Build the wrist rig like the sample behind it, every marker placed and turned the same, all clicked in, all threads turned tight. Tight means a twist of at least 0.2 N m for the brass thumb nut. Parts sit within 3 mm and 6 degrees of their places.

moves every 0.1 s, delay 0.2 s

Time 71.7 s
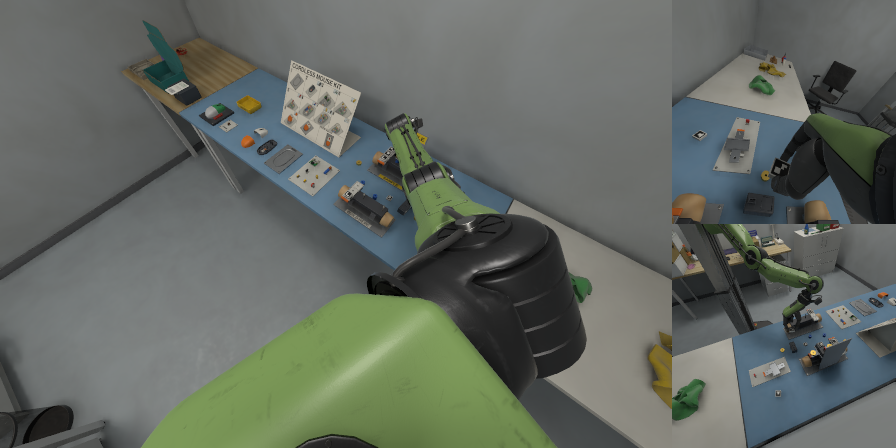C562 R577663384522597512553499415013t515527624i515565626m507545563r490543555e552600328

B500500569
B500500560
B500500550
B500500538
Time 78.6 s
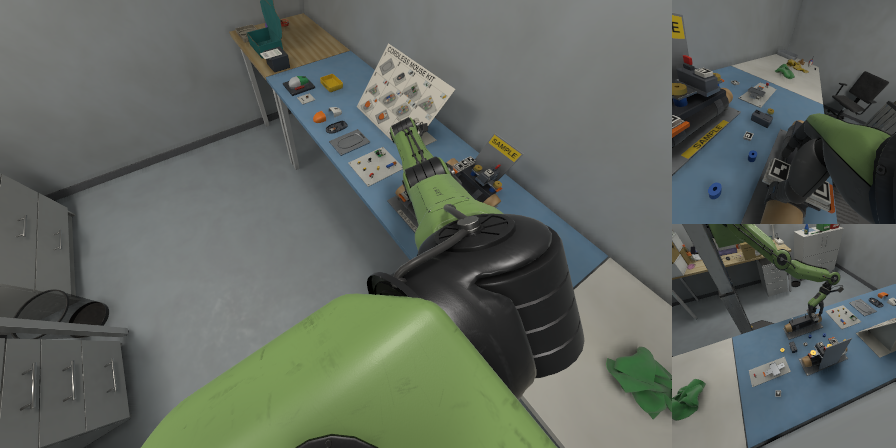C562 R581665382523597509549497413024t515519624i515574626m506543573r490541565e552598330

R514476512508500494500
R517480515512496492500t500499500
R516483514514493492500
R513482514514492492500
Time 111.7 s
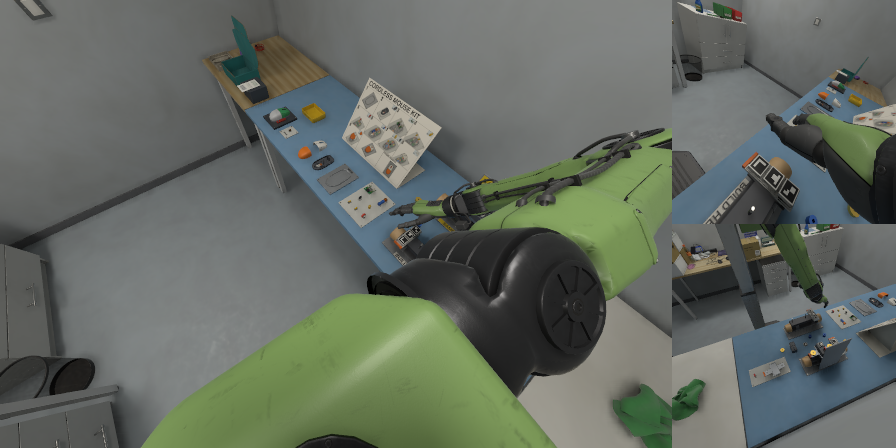C562 R569671340491597480421505561030t562599577i526639602m504649606r483634608e608560305

Rt498485510i491463524m499452521r501481511
Rt489472513i491430527m500411500r504432512
Rt478460507i495427515m502414466r506407478
Rt469459496i500446500m503448453r506430453
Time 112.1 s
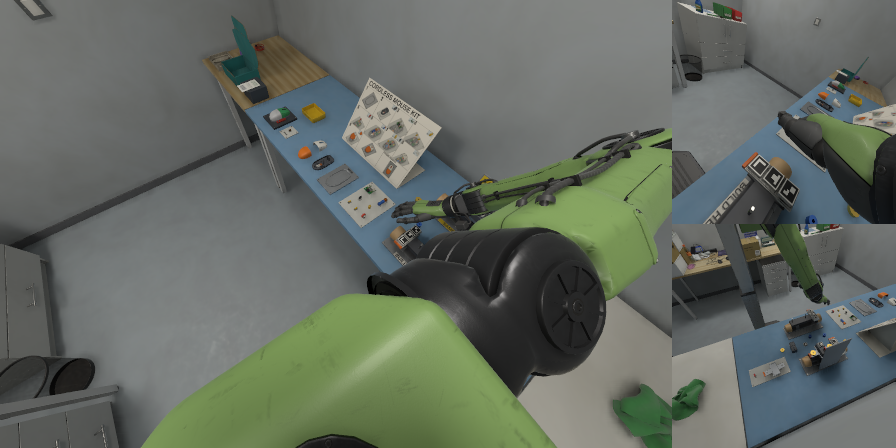C562 R569671340491598480421505561008t556594583i519617619m503616624r483625612e608560305

Rt478471493r503473454
Rt487484496i500492498
Rt492494498i500498499m500499494r500500493
B500500501
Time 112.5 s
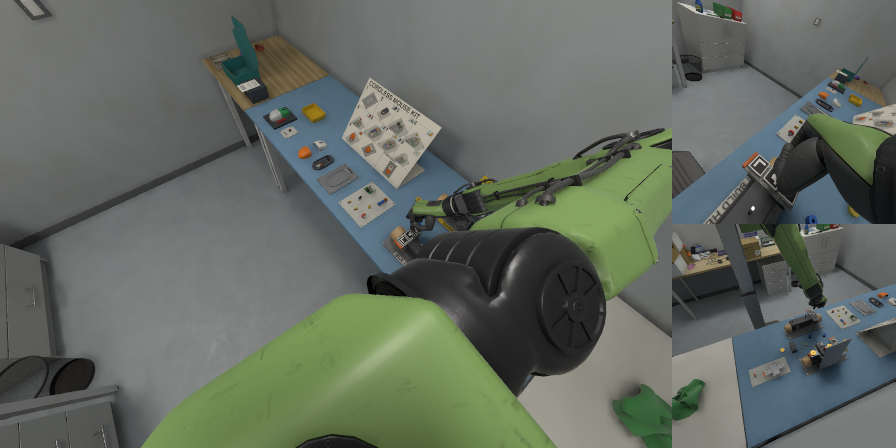C562 R569671340491598480421505561000t526546583i517550625m506544579r490540568e608560305

Rt498499498 B500500510
B500500523
B500500531
R498499501 B500500525
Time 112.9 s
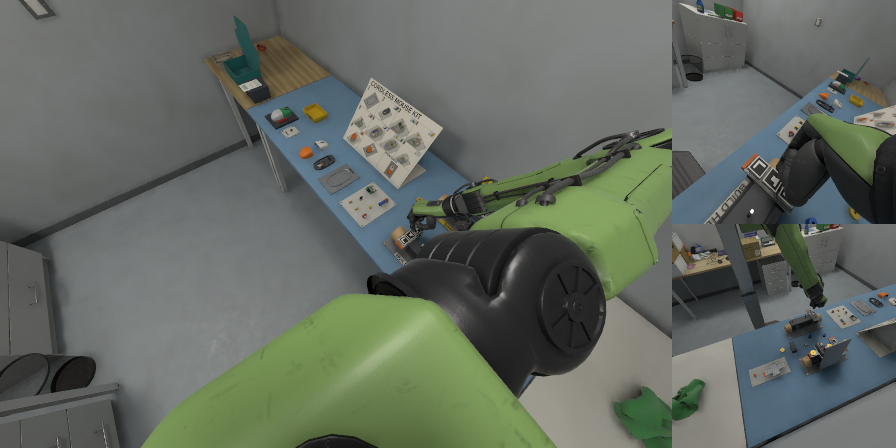C562 R568671340490598480421505561000t522545581i517548624m506543575r490540566e608560304

hold
R501499499
hold
hold
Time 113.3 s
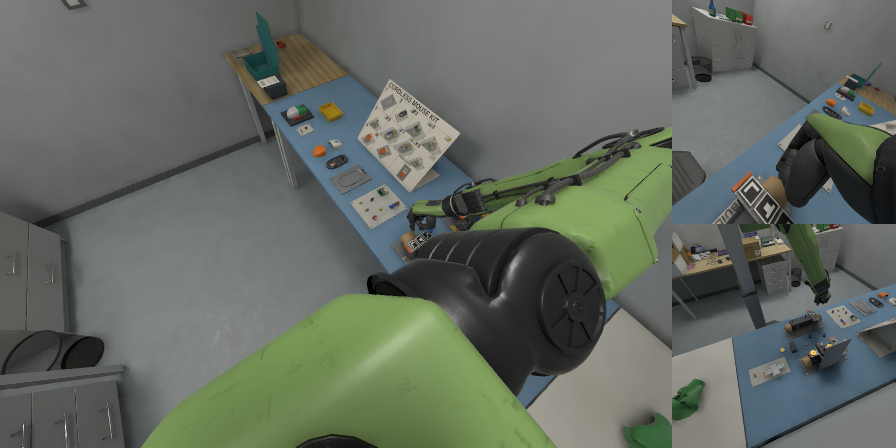C562 R569671340491597480421505561000t521545580i517548624m506543575r490540566e608560305

hold
hold
R503500501502499502500
R508501500504499504500
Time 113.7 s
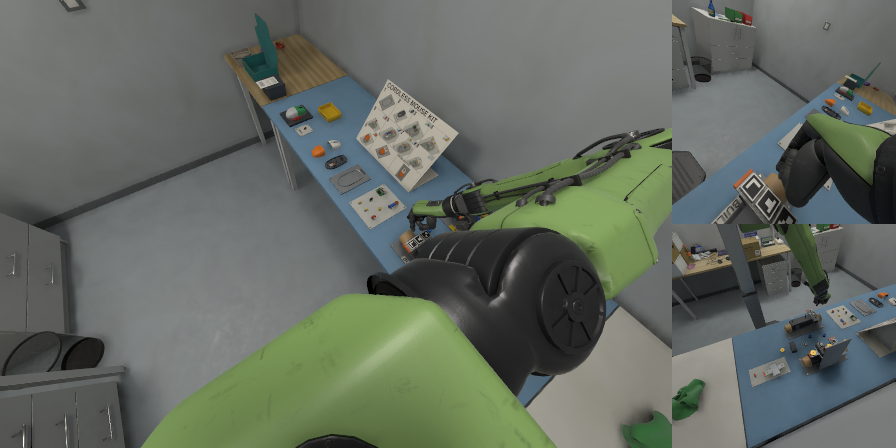C562 R569671340491597480421505561000t521545580i517548624m506543575r490540566e608560305

R512503498507498507500
R514504497510498509500
R514507495512498510500
R512508493513498509500
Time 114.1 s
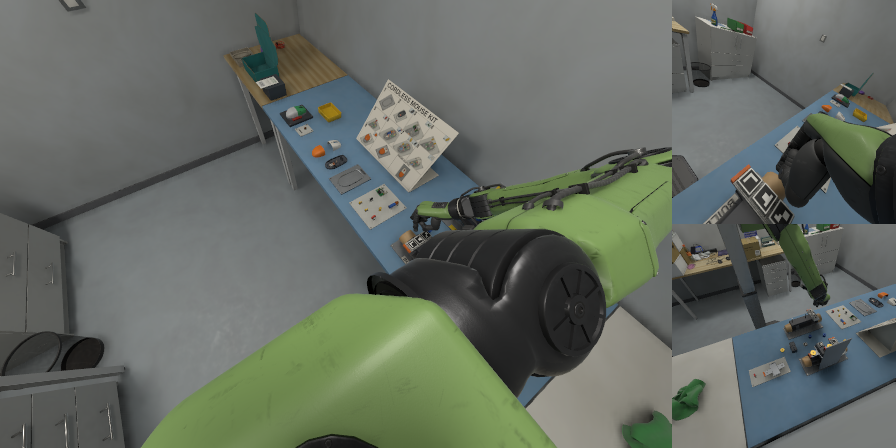C562 R573672340482598489420492559000t521545580i517548624m506543575r490540566e611566297

R508508492511498507500
R505507493509499506500
R503506494507500504500
R502505495505500503500
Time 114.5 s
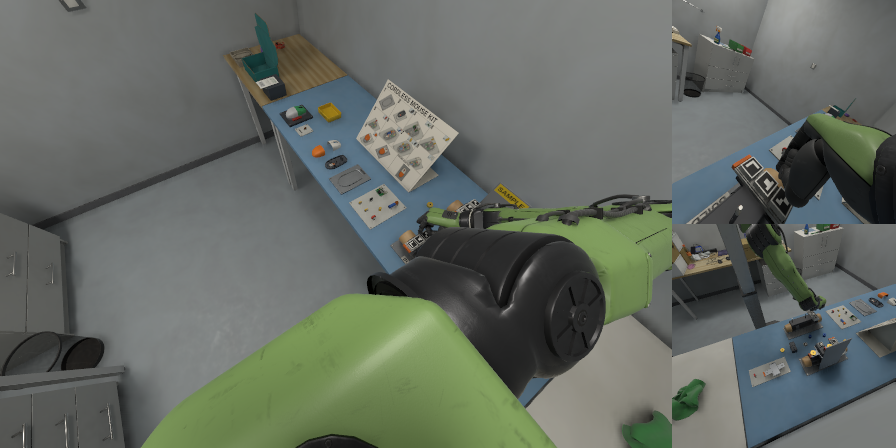C562 R576675338472596502420476555000t521545580i517548624m506543575r490540566e612574287

R501503496504500503500
R500502497503500502500
R499501498502500501500
hold
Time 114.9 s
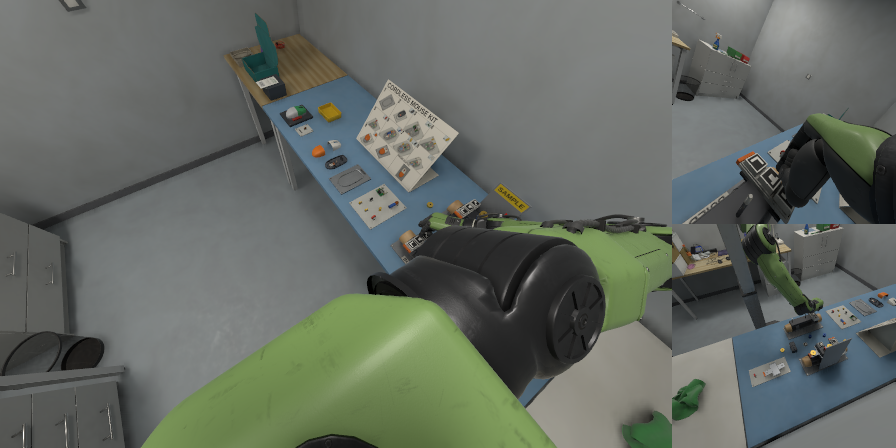C562 R577676336468594510421468553000t521545580i517548624m506543575r490540566e612580281

R500500500
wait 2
R501503499500502500500
R502505498500503500500
R502506498499504500500
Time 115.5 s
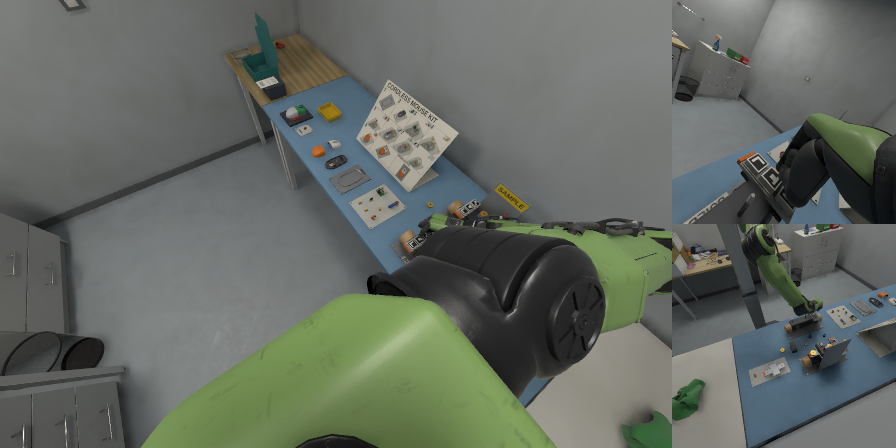C562 R576677336467594511422467552000t521545580i517548624m506543575r490540566e612581280

R501504499
R500503500500502500500
R500503500
R500503500500502500500
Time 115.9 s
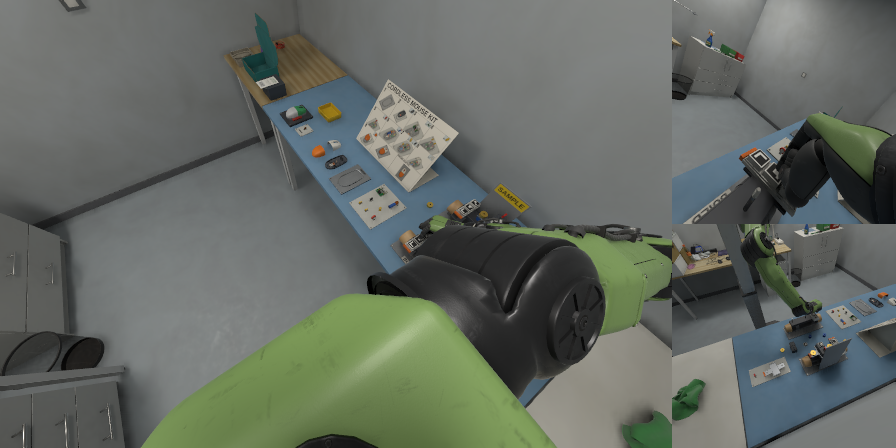C562 R577679335468594511424467556000t521545580i517548624m506543575r490540566e611583279

R500503500
R499503500500502500500
R499504500500502500500
R500505499500503500500i499503501
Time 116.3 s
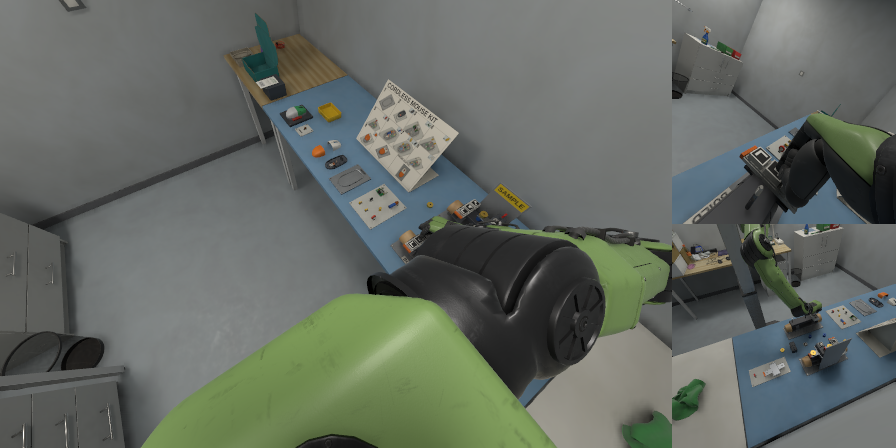C562 R577680335468594512425467558000t521545580i517548624m506543575r490540566e611584278

R500506499500503499500
R501507499499503499500
R500508499499503499500
Ri499503501
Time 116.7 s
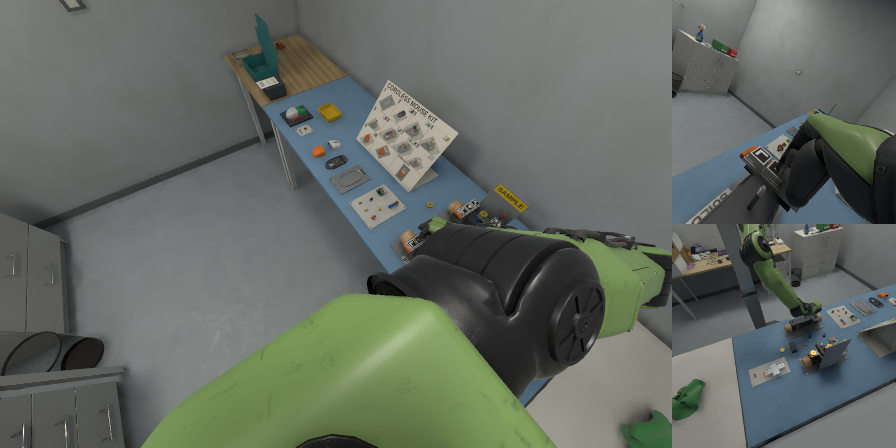C561 R577681336468594514427467560000t521545580i517547624m506543575r490540566e611586277

hold
hold
R501503498499499500500i499504502
R503498499499497500500
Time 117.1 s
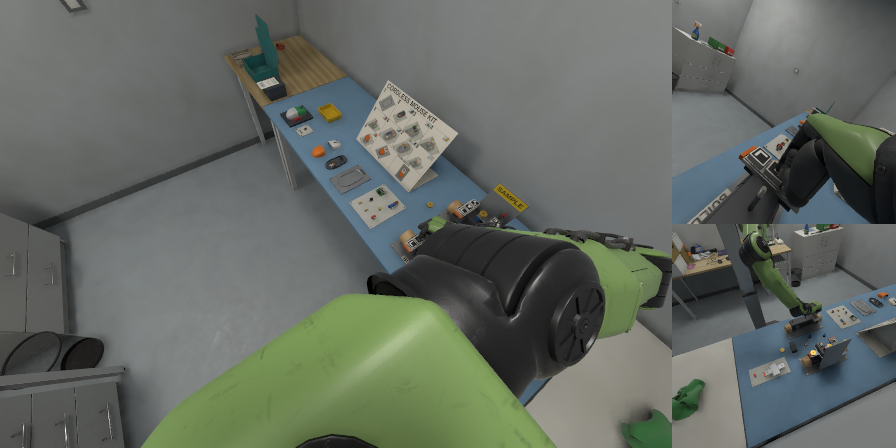C561 R577681337468594514428466561000t521545580i518546623m506543575r490540566e611586278

R508494504499496500500
R512491508i500501500
R514493508500500499500i500499500
R512497506501502499500i500499500
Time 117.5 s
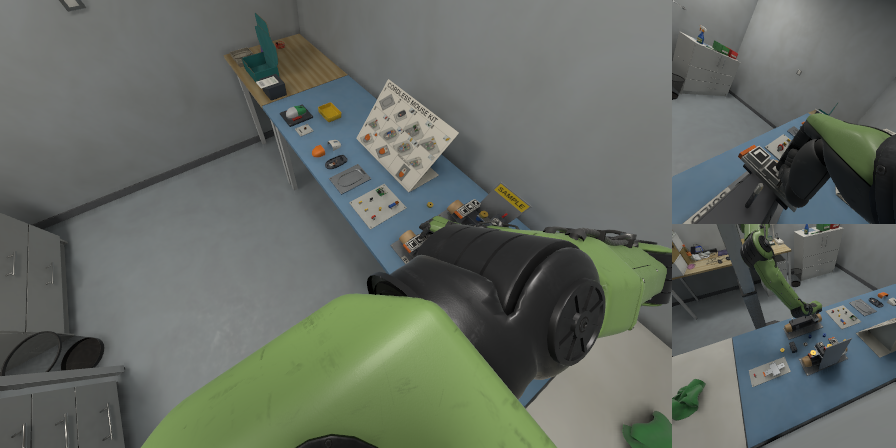C562 R579679336467594512426467559000t521545580i517550625m506543575r490540566e611583278

R509501505501503499500i500498500
R506504503500503499500
R502504502500503500500
R500503500
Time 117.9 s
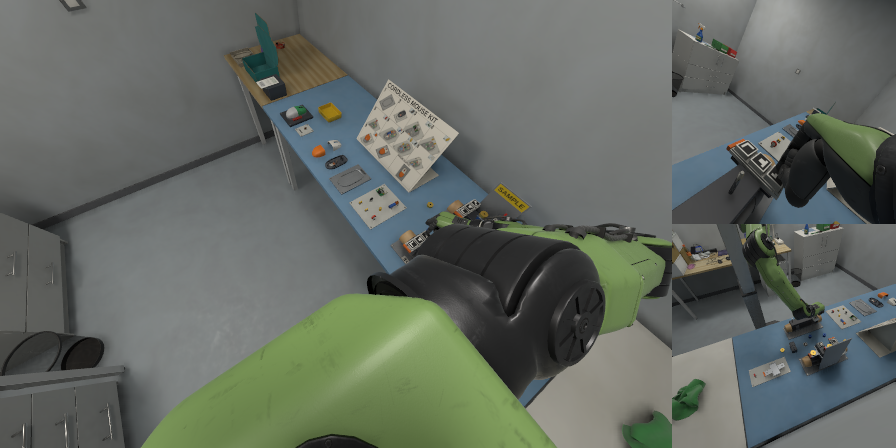C562 R584679340469594513427467560000t521545580i517548624m506543575r490540566e610584280

R499502499500502500500
R500502499
R500503500500502500500
R500504500500502500500
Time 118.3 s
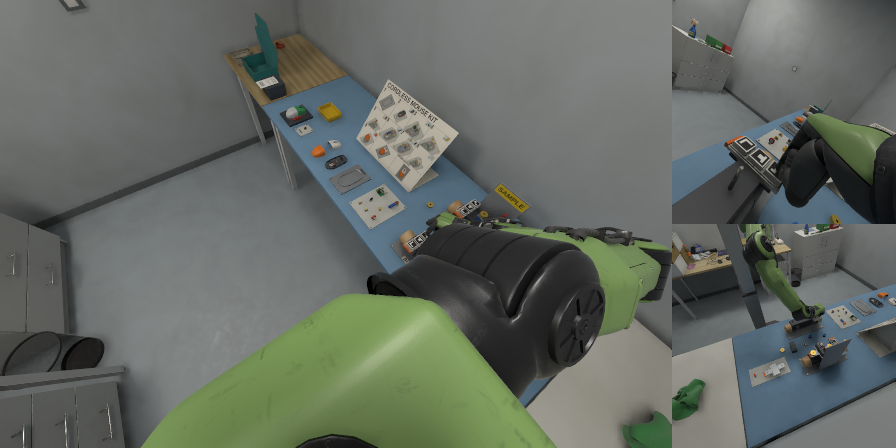C562 R584680340469594514429467562000t521545580i517547624m506543575r490540566e610585279

R500505500500503500500i500499500
R500507499500503499500
R501509499500503499500i500501500
R501509499500503499500i500502501
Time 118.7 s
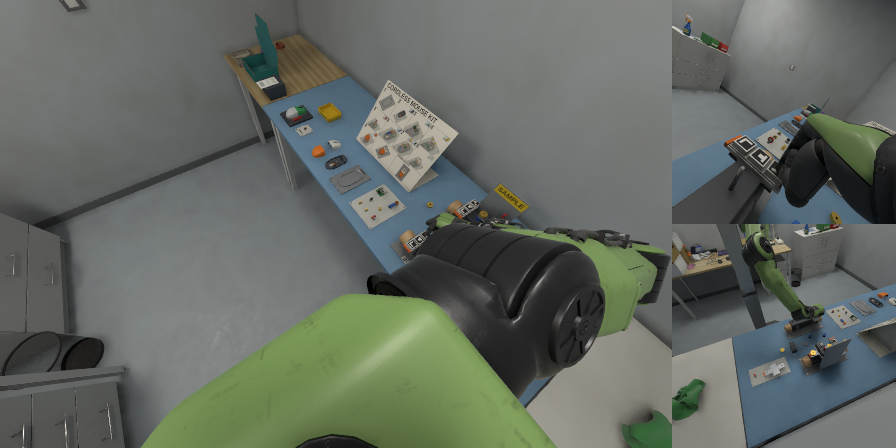C561 R584681340469594515431467564000t521545580i517546624m506543575r490540566e610587279

R501509499
R501509499499502499500i500501501
Ri499503501
hold
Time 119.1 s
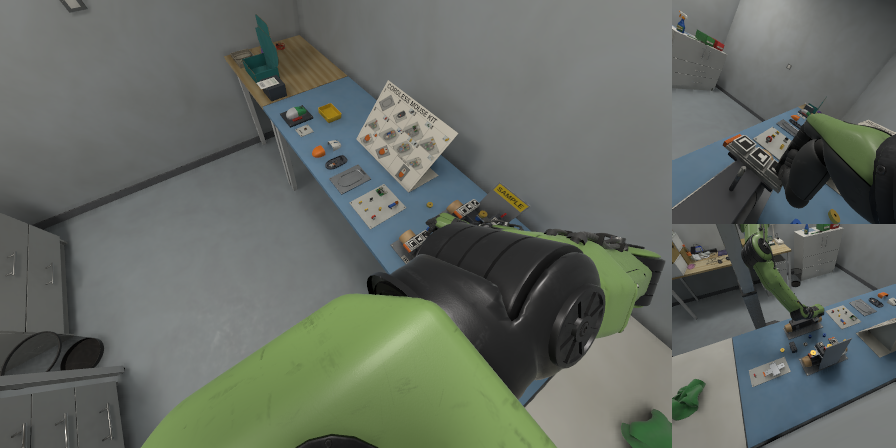C561 R585681342469594517432466565000t521544580i518546624m506543575r490540566e610588279

R501509498i499505502
hold
R501508499499501499500i499506502
R501503499499499499500
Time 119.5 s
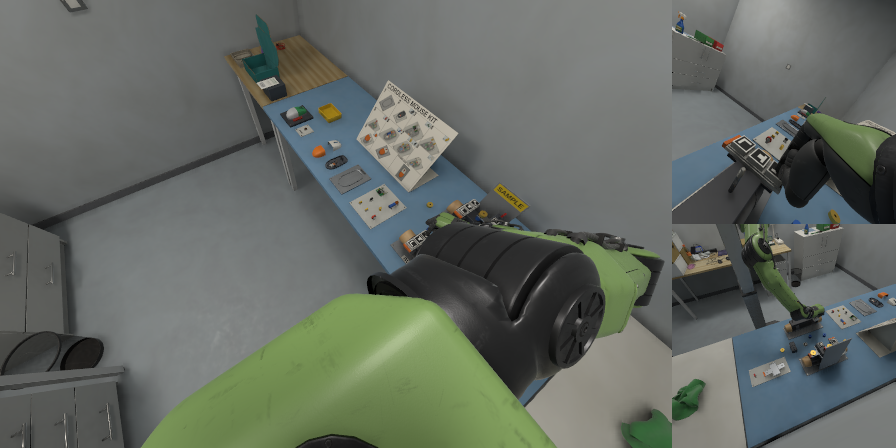C561 R585681342469594517433466566000t521544580i518545624m506543575r490540566e610588279

R499498499498496499500
R490495495498493500500i499505502
R479492489499490500500
R475493484501490500500i500499500
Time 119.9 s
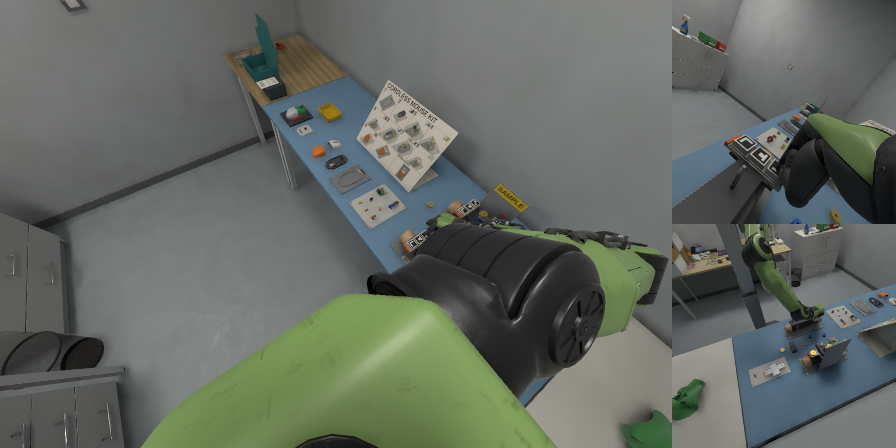C562 R584680339469594514430467564000t521544580i517549625m506543575r490540566e610585279

R475495483501492499500i500498499
R480498486501495500500
R485500490500497500500i500499500
R490502494i500498500
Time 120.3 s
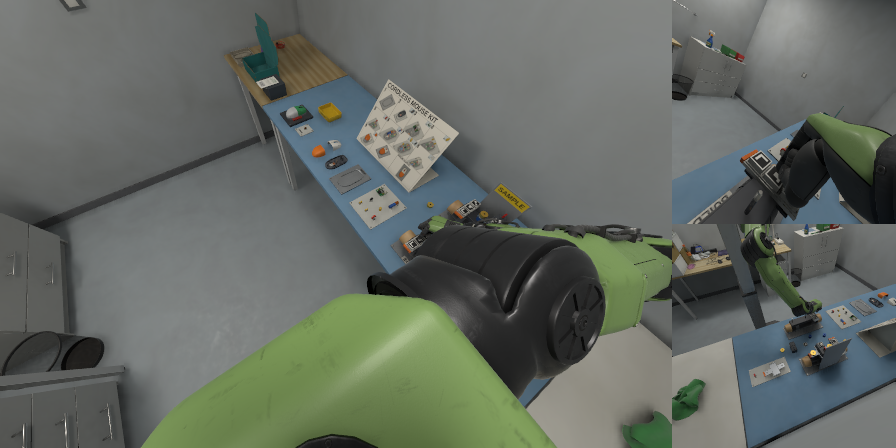C561 R575679334468594511423467555000t521544580i517549625m506543575r490540566e612582279

R494503496500501500500i500499500
R497503497
R499502498500502500500i500501500
R500502500
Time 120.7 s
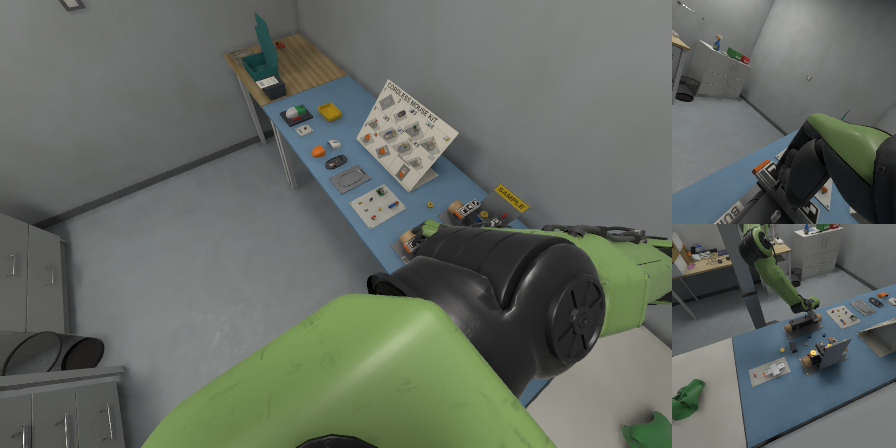C562 R570679331467594511422467554000t521544580i517547624m506543575r490540566e612583276

R500503500500502500500
R500504500500502500500
R500504500500503500500
R500505499500503500500
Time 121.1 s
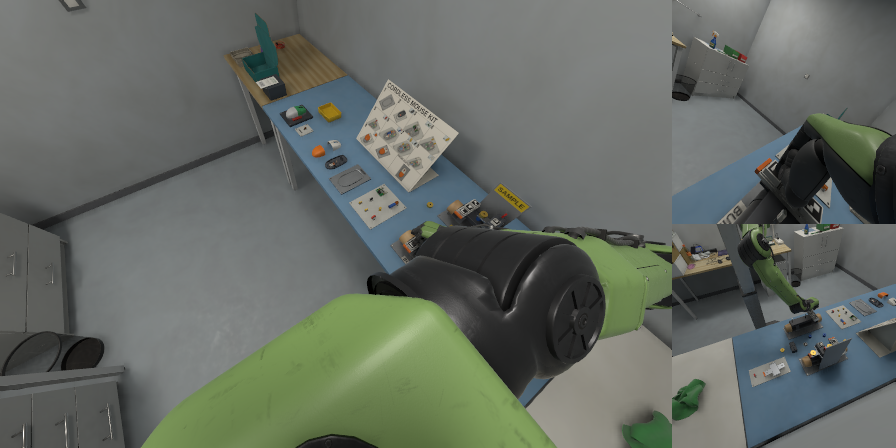C562 R570681331468594511424467555000t521544580i518546624m506543575r490540566e611584275

R501506499500503499500
R501508499500503499500
R501509499499504499500
hold
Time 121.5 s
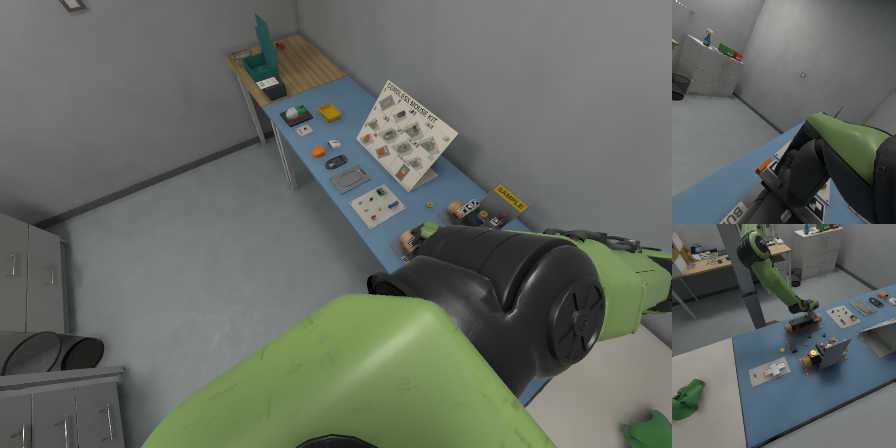C561 R570681332468594513425466557000t521544580i518545623m506543575r490540566e611585275

hold
R501502504499500500500i499505502
hold
hold
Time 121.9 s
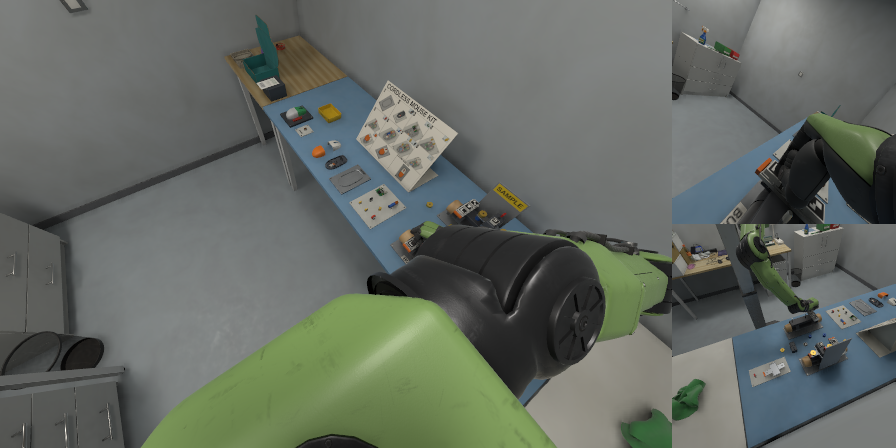C561 R570681333467594514427466559000t521543580i518544623m506543575r490540566e611586276

Ri498508503
Ri498509503
R502501501500500499500i498510503
R501497502500497500500
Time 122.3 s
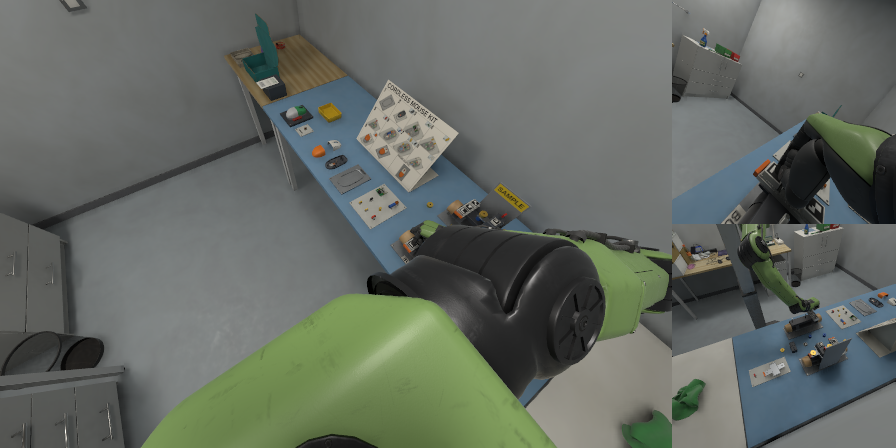C561 R570681333467593513426466559000t521544580i518543623m506543575r490540566e611585276

R502490503498494501500i498509503
R504483502496492502500
R509482501493494501500i500501500
R517487501489500500500i501497499
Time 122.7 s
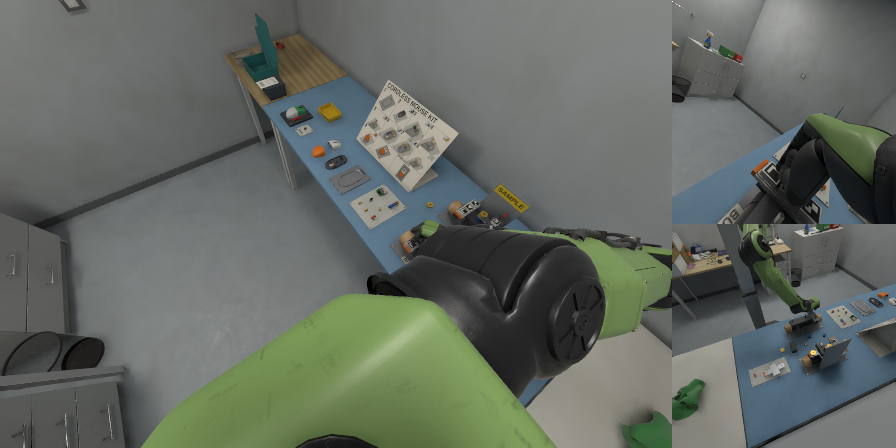C562 R570679332466593510424466556000t521544580i517549625m506543575r490540566e611583276

R524493503486506498500
R527499504486511497500i500501500
R526501504486513496500
R526500503487513497500i499502501
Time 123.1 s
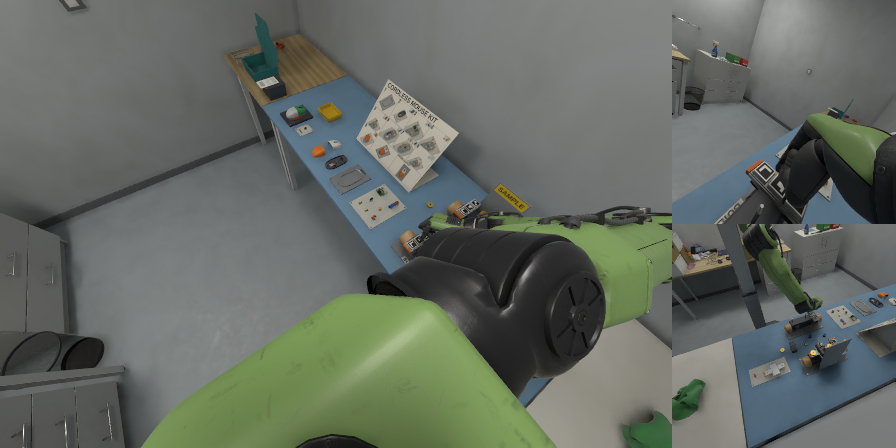C562 R577674333465594496424474559000t521544580i518547624m506543575r490540566e613576284

R526498502487512498500i499502501
R527496502487512499500
R528494501487512500500
R528491500486512501500
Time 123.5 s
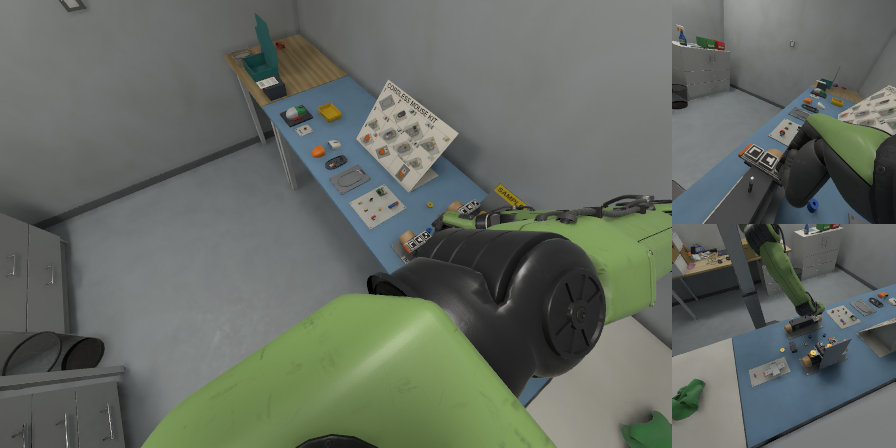C562 R588674334467593484435490576000t521544580i517548625m506543575r490540566e613573287

R527489500486512501500
R526489500487513500500
R524493500489514499500
R519503500492515497500
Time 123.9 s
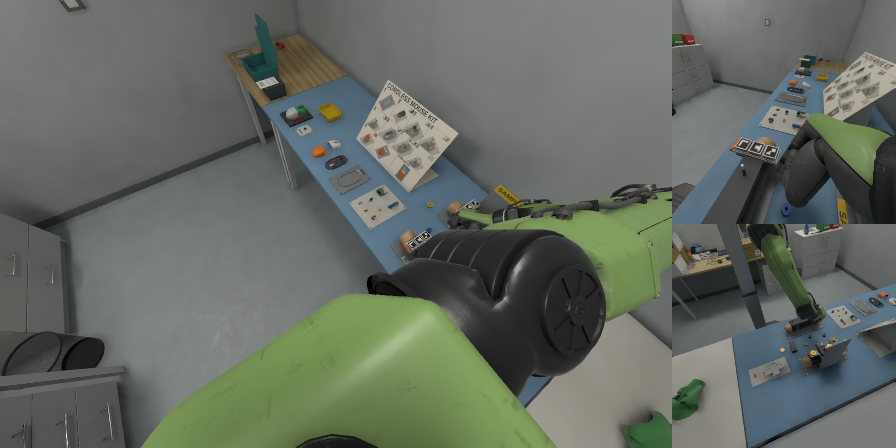C562 R599670333463589472450506586000t521544580i517547624m506543575r490540566e613570289

R513514499496516495500
R508524498501516493500
R503530498504515492500
R500531498506514492500
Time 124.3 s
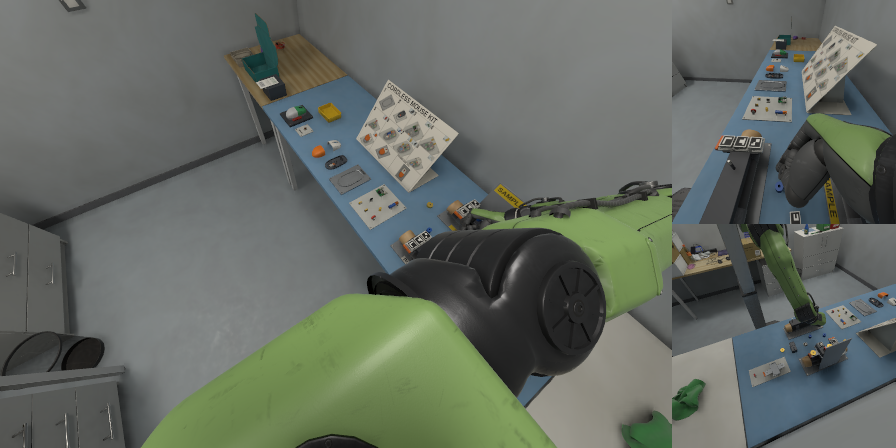C562 R608671333460586470470518594000t521544580i517547624m506543575r490540566e613569289

R499529499506512493500
R499524499505510495500
R499519499504508496500
R500515500503506497500
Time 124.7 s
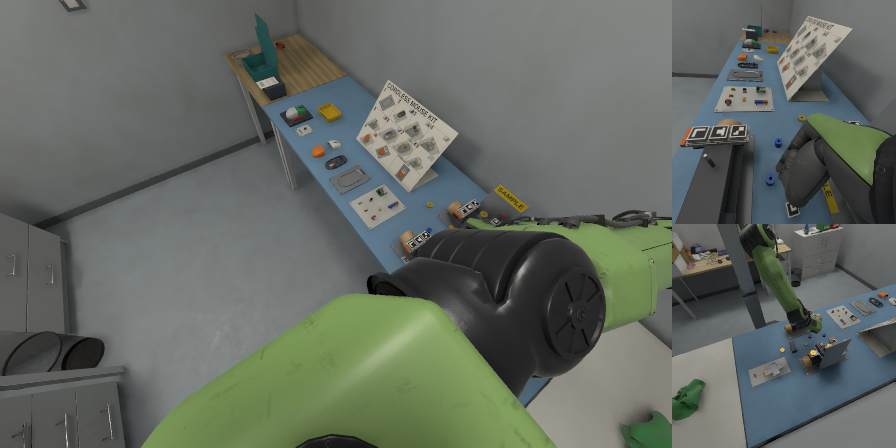C562 R609683333464592484491514599000t521544580i517547624m506543575r490540566e613577280

R499512500503504498500
R499509499502503499500
R500506499
R500503500500501500500
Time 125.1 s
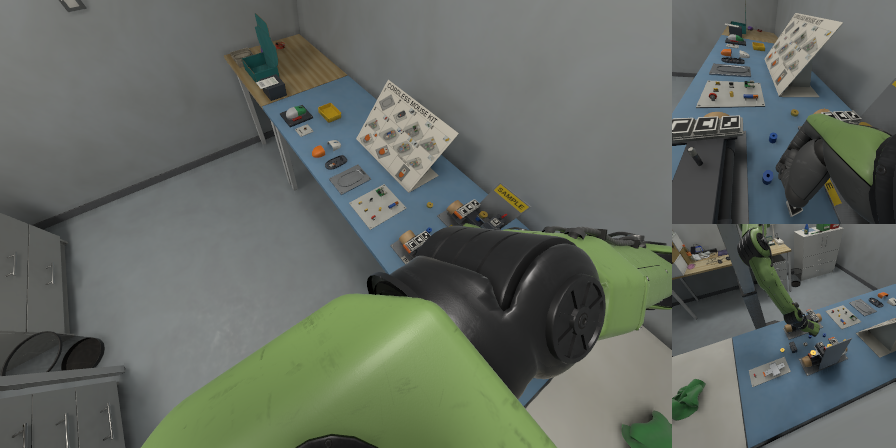C562 R608690333467594492501509600000t521544580i517547624m506543575r490540566e611584275

R500501500500501500500
hold
hold
hold
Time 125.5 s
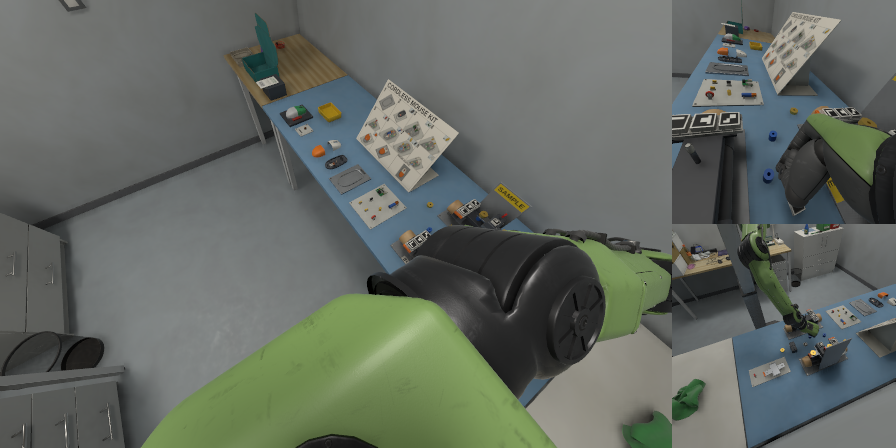C562 R608691333467594493503509600000t521544580i517547624m506543575r490540566e611585275

Rt500500501i500502501
Rt499500512i498513503
Rt497486535i497530505
Rt495459541i498547500
Rt496449528i500543496
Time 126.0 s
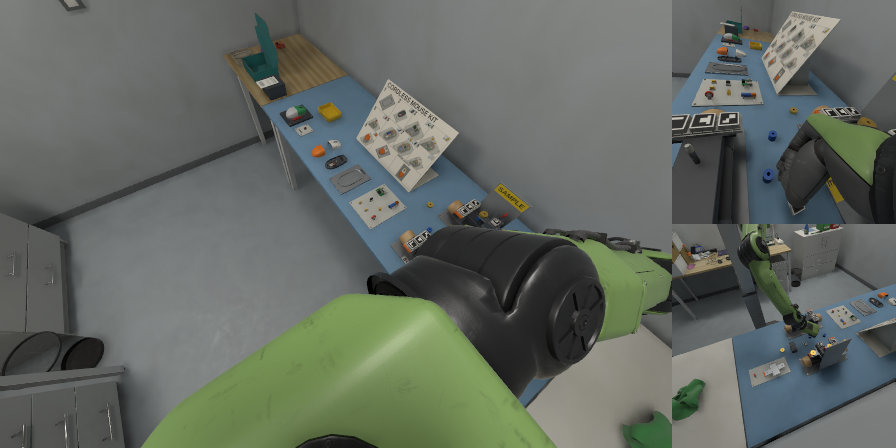C562 R609691333467594493503509600000t521544588i516556627m506543575r490540566e611585275

Rt498461509
Rt499480499
Rt499492498i500507498
hold
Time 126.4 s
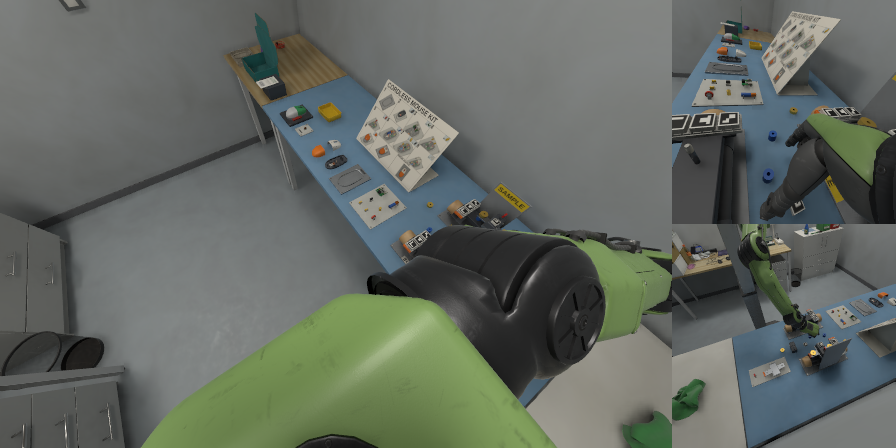C562 R609691333467594493503509600066t516491624i515601625m506543575r490540566e611585275

hold
R499505501502501499500t500508501i500492501
R498510501503503498500t500511501i500489501
R495518501504506498500t500513501i500488501
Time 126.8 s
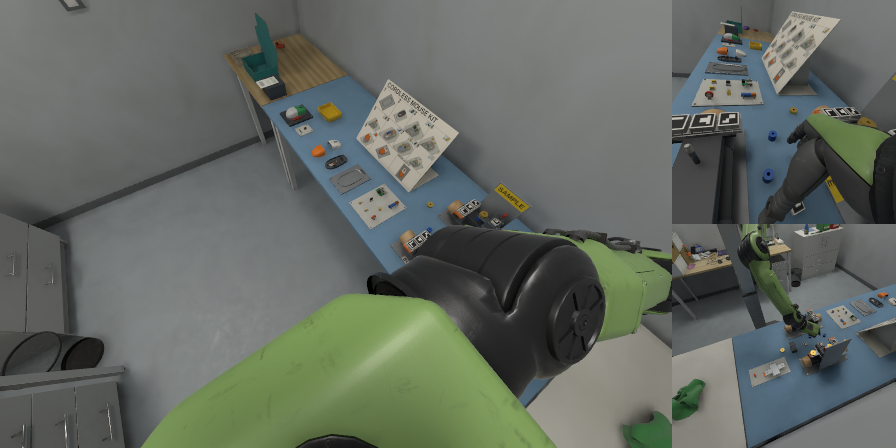C562 R609691333467594493503508600070t515489623i515605624m506543575r490540566e611585275

R494523501505507498500t500512500i500487500
R493523501504506498500t500512500i500487500
R494518501503505498500t500512500i500488500
R495513501502503499500t500512500i500488500
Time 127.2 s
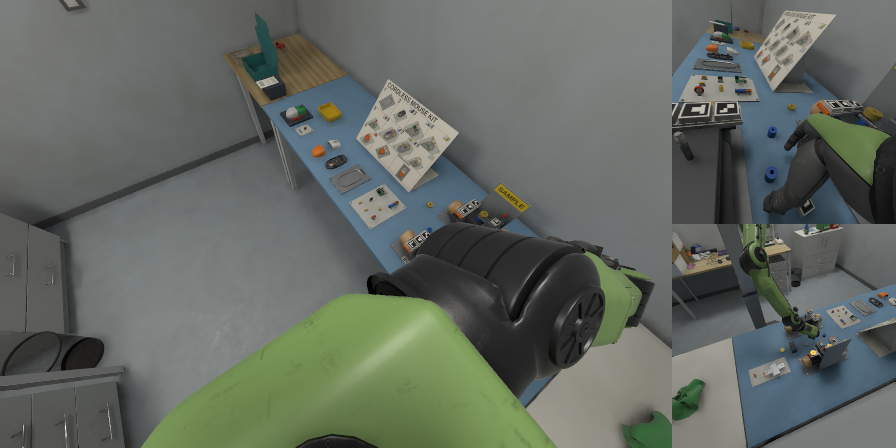C562 R606701334470595502512502599042t515507625i515585625m506543575r490540566e606596270

R496511500501503499500t500510500i500493500
R497508500501502499500t500508500i500495500
R498506500t500502499i500495499
R498503500501501500500t501516496i502479495m500500497r500500498
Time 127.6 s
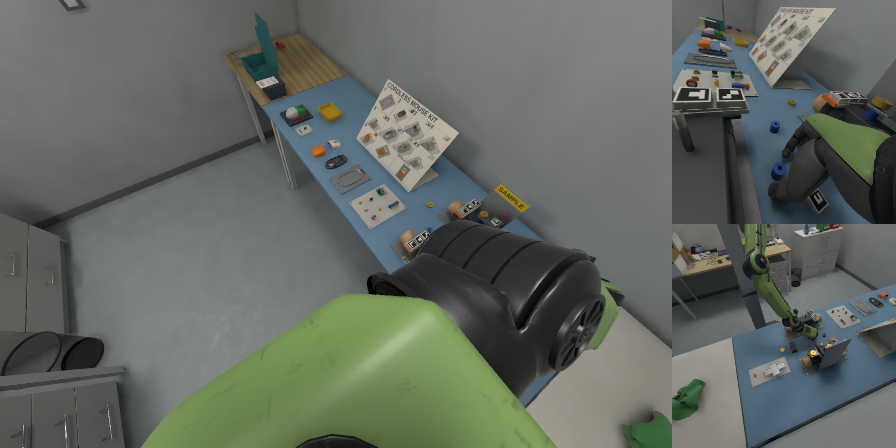C562 R605705334471596505516500599024t515520625i515574625m506543574r490540566e602601269

Rt500503499i500496499m500501500r500500499
Rt501516497i501487497m500500498r500500498
Rt499493502i498511503m500500502r500500501
Ri499509502m500500501
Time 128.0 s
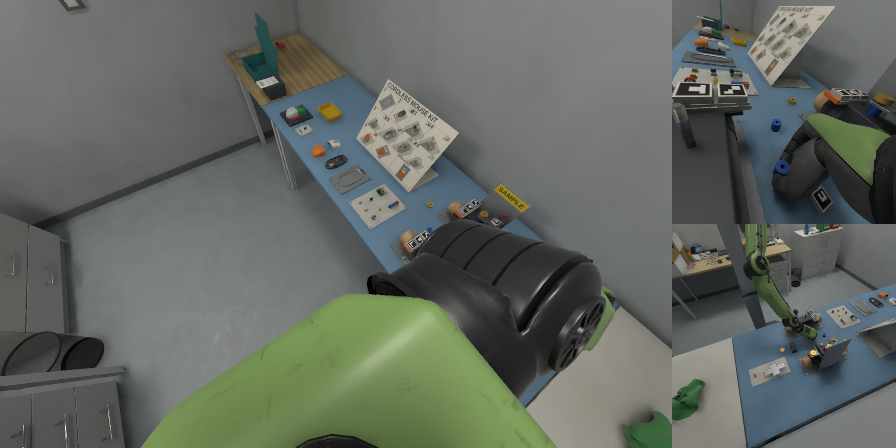C562 R604706334471595505517500599010t516528623i516563623m506544573r490540565e601602269

Rt499490502i499510502
Rt500497500i500503500
hold
hold
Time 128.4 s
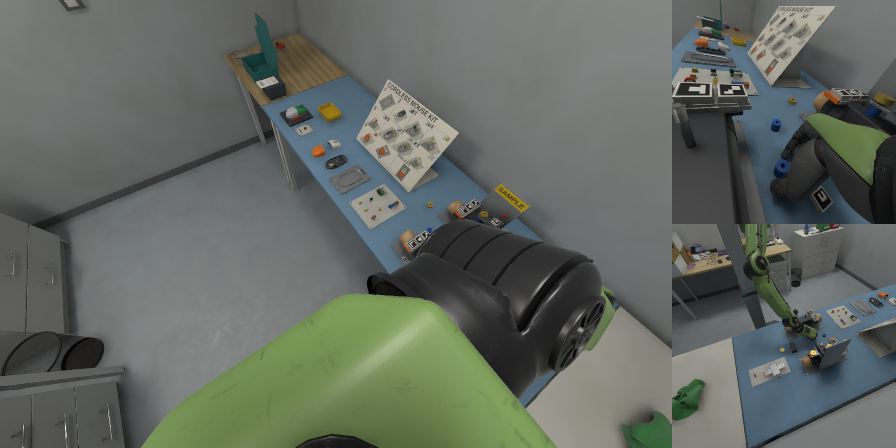C562 R604706334471595505517500599021t515522624i515572625m506544574r490540566e601602269

R500499500
R501499500t500504500i500496500
Rt500511500i500489500
R500499500t500504500i500496500
Ri500498500
Rt500503500i500496500
Rt500503500
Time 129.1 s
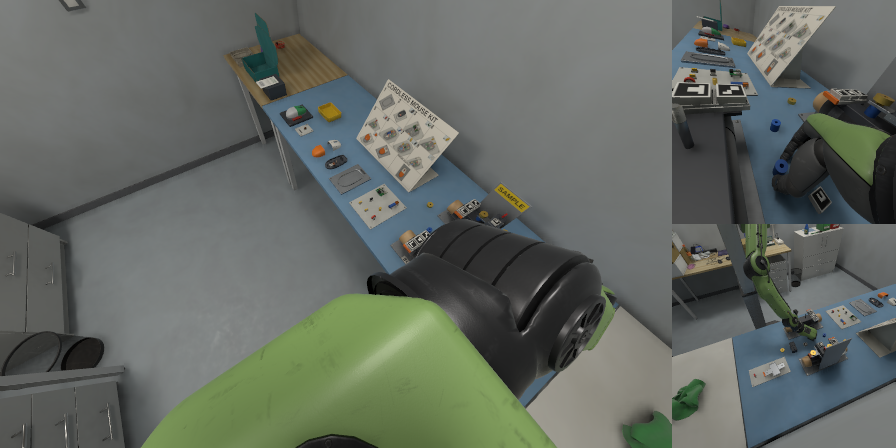C562 R605706335471595505517500599009t515529624i515564625m506544574r490540566e602602269

Rt500504500
Rt500501500i500497499
Rt501506499i501493498m500500498r500500499
Rt501511497i502489496m500500497r500500497
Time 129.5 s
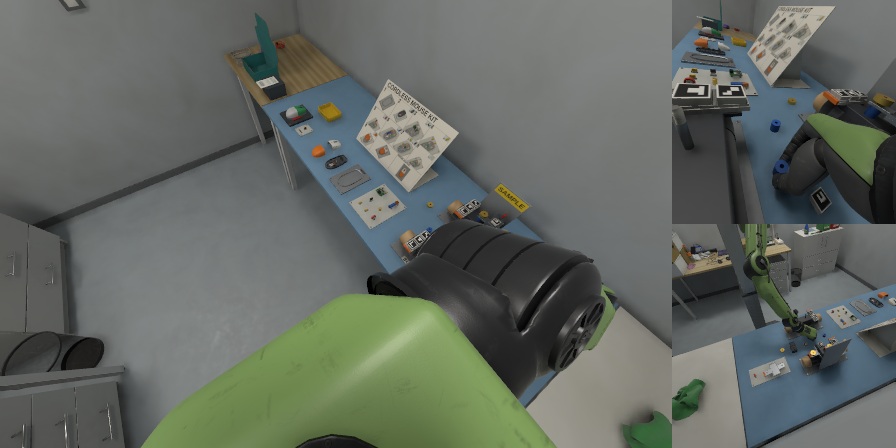C562 R605706335471595505517500599007t515530624i515562626m506544574r490540566e602602269

Rt501513496i502488496m500500497
Rt501513496i502488496m500500497r500500497
R500499500m500500497r500500497
R500492500500498500500m500500497
